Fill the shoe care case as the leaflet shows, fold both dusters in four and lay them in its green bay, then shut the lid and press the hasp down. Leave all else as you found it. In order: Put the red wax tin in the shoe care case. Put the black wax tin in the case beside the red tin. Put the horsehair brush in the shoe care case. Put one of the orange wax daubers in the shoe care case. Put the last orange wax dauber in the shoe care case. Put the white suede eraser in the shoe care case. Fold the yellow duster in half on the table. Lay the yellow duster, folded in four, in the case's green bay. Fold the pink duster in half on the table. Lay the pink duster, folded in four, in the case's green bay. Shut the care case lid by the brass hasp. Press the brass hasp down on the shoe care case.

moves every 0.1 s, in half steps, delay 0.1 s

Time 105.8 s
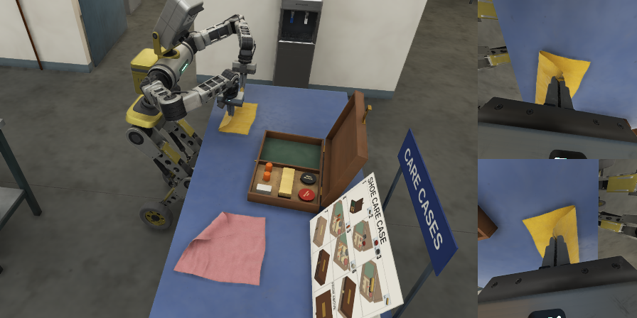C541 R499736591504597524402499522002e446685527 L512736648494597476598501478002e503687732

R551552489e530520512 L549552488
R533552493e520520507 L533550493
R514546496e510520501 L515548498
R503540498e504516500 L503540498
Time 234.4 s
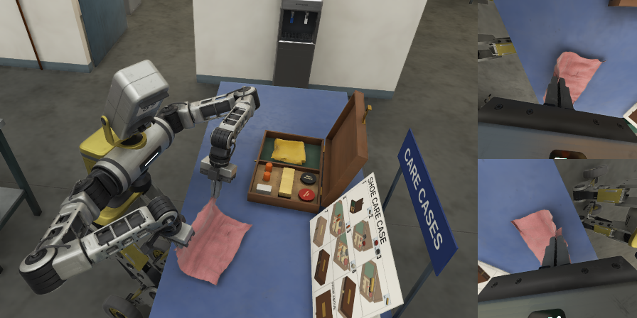C541 R461729411510597522409500542002e393686362 L484729460490597477591500458002e512683541

hold
L500500500500502500500
hold
hold
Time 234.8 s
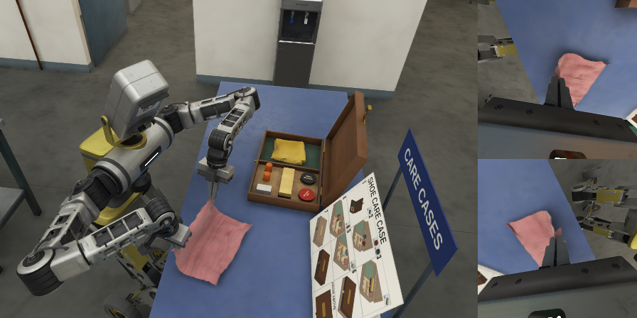C541 R459731411510597523409500542002e392687362 L482731461489597477591500458002e512684541

hold
hold
R509502495 L509500495
R522504488 L520502490
R542510481 L539508481
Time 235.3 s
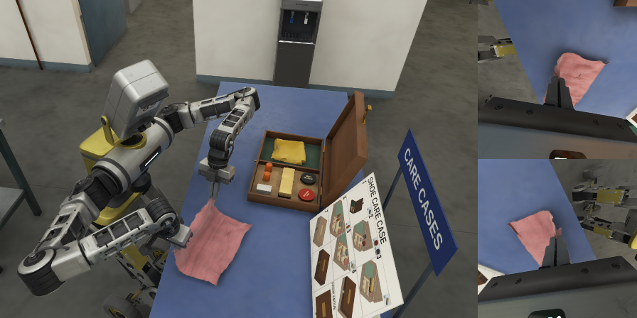C541 R460731411510597523409500542002e393687362 L484731460489597477590500457002e512684541

R555514474499500499500 L555514474500498500500
R561522472 L561522472
R558532474 L558530474
R554540476 L552540477
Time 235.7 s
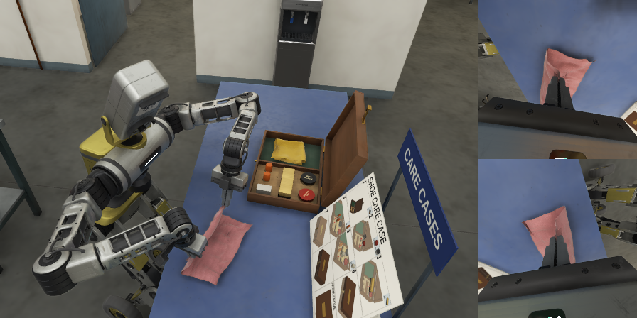C541 R472735405510597522409500542002e400687362 L496735455489597478591500458002e513687538

R548544478e534506504 L546544480e503518486
R542544481500500500500 L542544481
R535544482 L535544485
R520546490 L522546491
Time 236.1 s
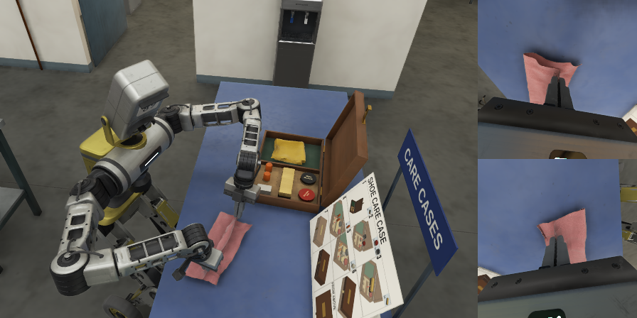C541 R482744401510597522409500542002e409689363 L505744450489597478591500458002e514692535

R507542496 L507542496
R500534500 L500534500
R499526501500500500515 L497526500500498500515
R499514501 L499514501
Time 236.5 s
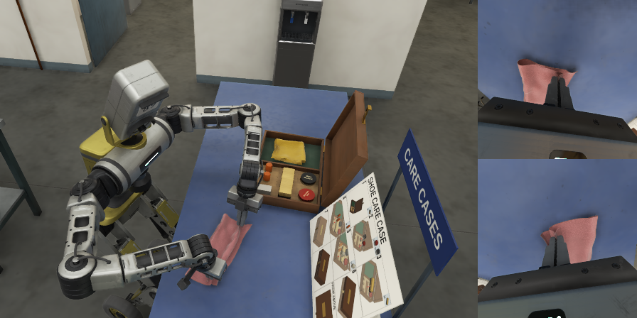C541 R484753400510597522409500542002e411693363 L507753449489597477591500458002e515697534

L500504500
hold
L500500500
hold
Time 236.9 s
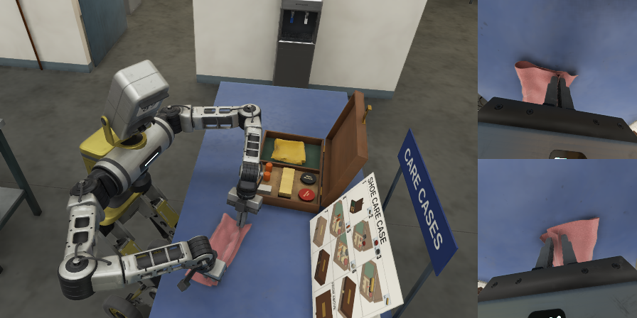C541 R484754400510597522409500542017e411694363 L507754450490597477591500459017e515698534

hold
hold
R501500499500500500509 L501500499500500500509
R512500495 L512500495
R525502488 L523500490
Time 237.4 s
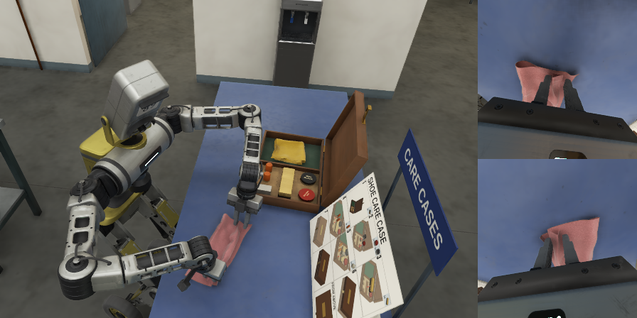C541 R484754399510597522409500542026e411693363 L508754449490597477591500459026e515698534

R538502482e529498508 L536502483
R546498480e535494512 L545500478
R540482482e529492511 L542482481
R529466487e519488509 L530466486
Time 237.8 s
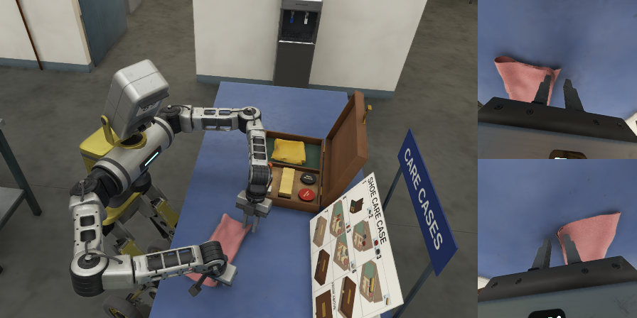C541 R493754396510597522409499542026e417693365 L516754446489597478591501459026e515699530

R517462492e512484508 L517462492
R510470499499498499529 L509466498
R504484507499494499500 L501468501
R502492517497486500500 L500466508500496500524
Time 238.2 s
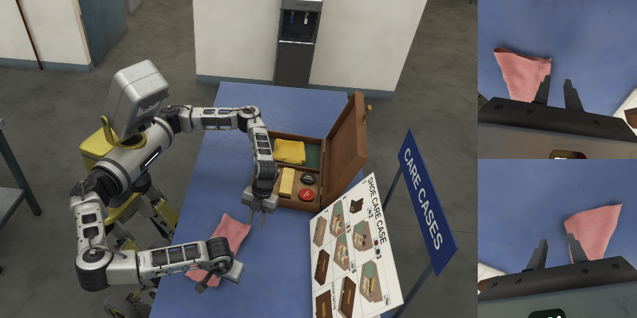C541 R496747395510597522409500541053e420690367 L519746444489597478591500459026e514696528

R503498536496472501500 L498464542501482499500e499474544
R503498551494462503500 L493462579501466499500e497468583
R503498560494456503500 L491460600503456500500e491472603
R504498564493452501500 L491460609503452500500e482478605
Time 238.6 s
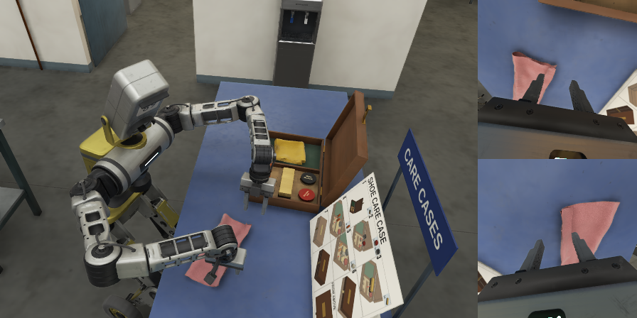C541 R497746403504598520402500519055e425689369 L518737456495597477597500476050e514691537

R504498564492450500500 L490462611504450502500e475484606
R505496565492450500500 L489460613503450503500e467486603
R504498564492452500500 L489460613504452502500e460490599
R504498564493452498500 L490462611504452502500e456498591
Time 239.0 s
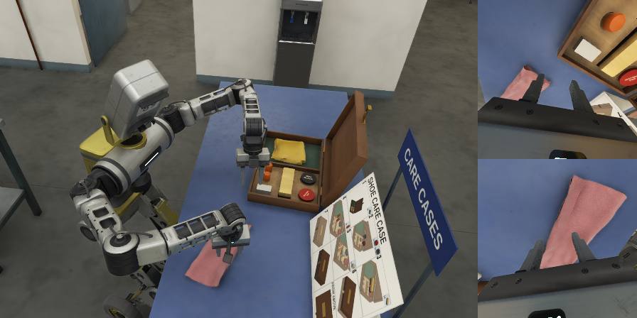C541 R498746418497599514402500481055e435687375 L516729480503597478599500513050e508686561

R506496563494452497500 L489464607503452500500e452502584
R506498563494452497500 L491466600503456500500
R504500564493450495500 L495474575504468502500
R505498565493450495500 L496484547503480503500
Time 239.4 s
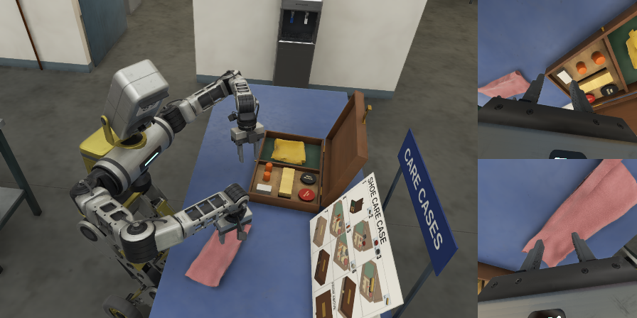C541 R499745432495600507416500446055e444686383 L514721503510598481589500545050e498687580

R506498563496452496500 L498492521501490501500
R504498564496452496500e529492541
R504498561496454493500
R504498555496458493500
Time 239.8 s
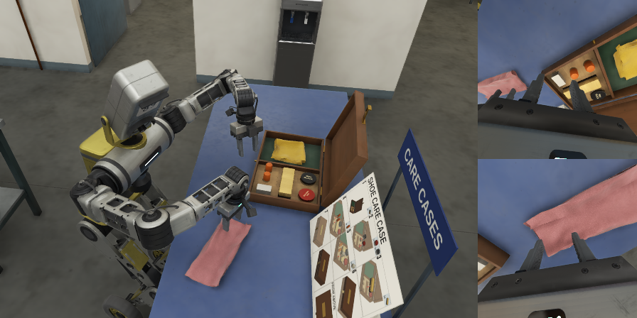C541 R500745446497600502442500419055e451685392 L514719507510598483586500551050e495688584

R504498540499470496500 L500500500
R502498523499482499500
R501500510
R500500503500498500500
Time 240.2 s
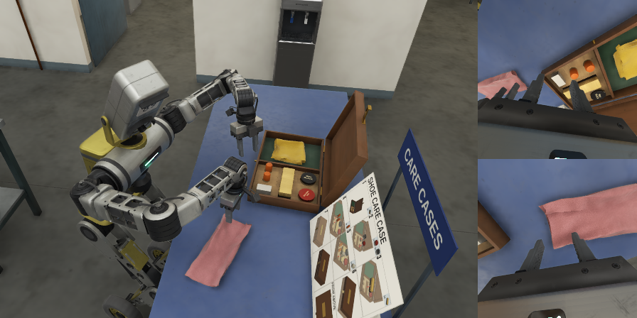C541 R501744454500600499460499408055e455685398 L514719507510598483586500551050e495688584

hold
hold
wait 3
R496500490501510499460 L498508483500508500464
R491500476504520499460 L495516462499520499500
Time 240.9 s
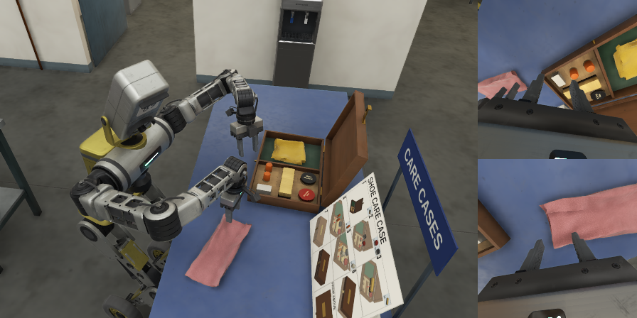C541 R500744453500600500459500409055e455685398 L514720506510598483586500550050e495688584

R485500457507534502460e471494459 L491528430499534496500
R478498447510546502500 L485538406499546496500
R477498439508552500500 L482544392497552497500e546490420
R477498439510552502500 L481546387497554497500e545498413
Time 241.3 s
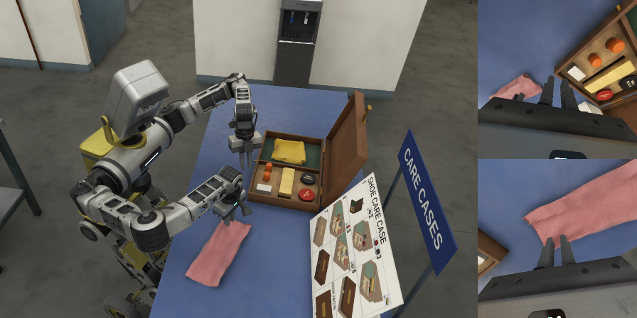C541 R497744444500600505435504424013e449684389 L511726490507598480597498524014e502687574

R479498441510552502500 L481546387496556496500e541504403
R477500439510552502500 L483544386496556496500e536512400
R477498439510552502500 L484544390496554496500e527516399
R477498439510552502500 L484542399497550497500e519520405
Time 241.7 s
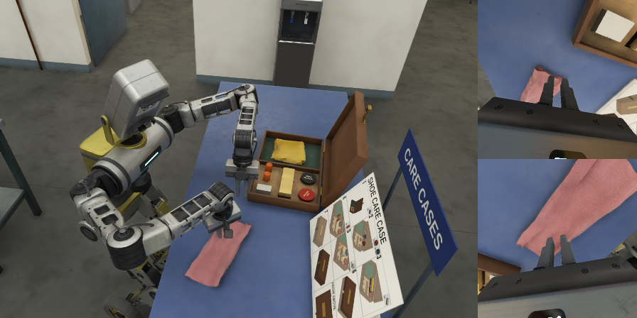C541 R492744430503599513410508457013e437685378 L507737465500597476598496482014e511687553

R479498441508552500500 L488532424497538497500e511518425
R479498438507552502500 L492518450496524498500e504510453
R479498438508552503500 L497508476497512500500e501506477
R479498438510552502500
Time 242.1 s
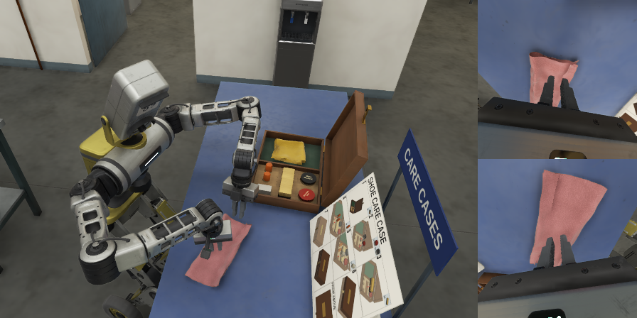C541 R487743417508598517400509496013e424686369 L505743450495597475590494458014e514691536

R480498440508552500500
R480498442508550500500
R485498454507538502500
R490500468504524502500
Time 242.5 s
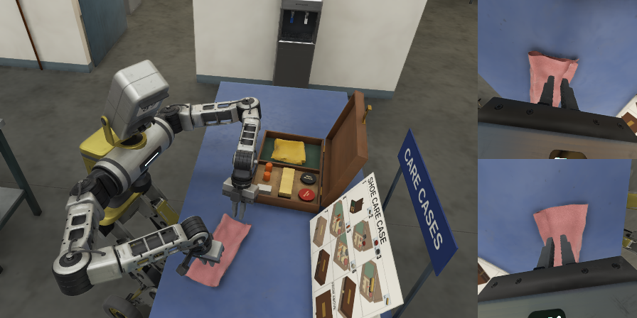C541 R482743404515597520407507535013e410689364 L505743450495597475590494457014e514691535

R495500486501512501500
R497500494500504500500
hold
hold
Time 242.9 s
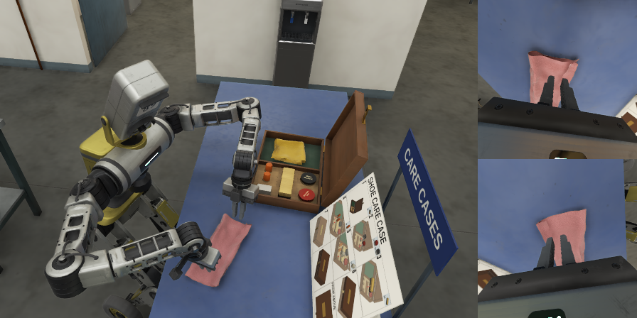C541 R481743400516597520410506543013e406690363 L505743450495597475590494457014e514691535

R501510501 L500508500
R501520501 L500520500
R500534500 L500536500
R500544500e501508499 L500544500
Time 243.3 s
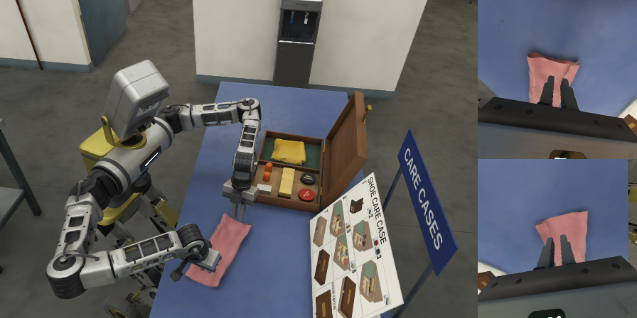C541 R482746401516597520410506542013e406691362 L505746450495597475590494457014e514692535

R500540500 L500540500
R500532500 L501530501
R499526501 L500524500
R500518500 L500520500
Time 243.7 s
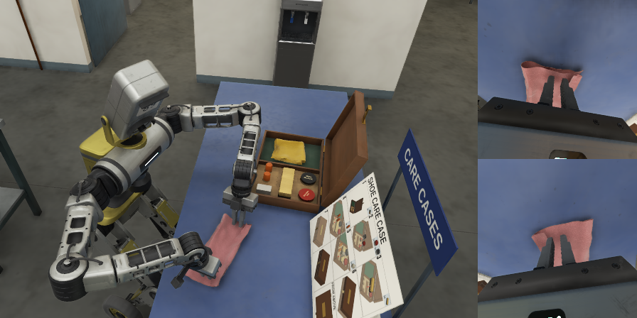C541 R482754401516597520410506542013e407693362 L505754450495597475590494457014e515696535

R500510500
R500504500500500500507 L500504500500500500507
R501500499 L501500499
R504500496500500500512 L504500499500500500517
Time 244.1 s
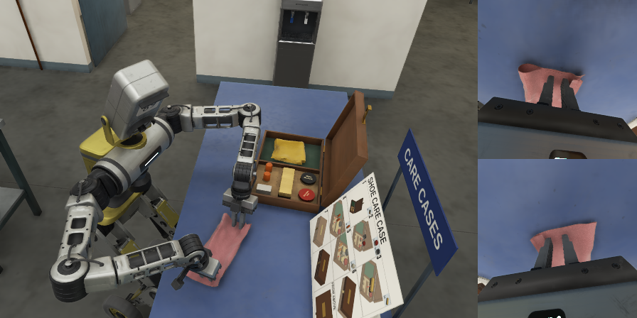C541 R482756401516597520410506542020e407694362 L505756450495597475590494457022e515698535

R507500496 L506500497
R506500497500500500513 L507500496500500500512
R507500496 L509500495
R510502496500500500513 L510500496501500499513
